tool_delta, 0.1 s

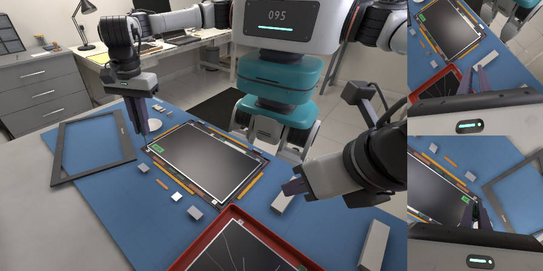R -188 345 484, 0 100 0, -97 0 26, 13. L 167 324 250, -14 87 48, 96 0 28, 16. Base. Camera 443, -1 61 79, 100 2 0

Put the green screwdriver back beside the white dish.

R500501502500500554487 L500500500 B500500500
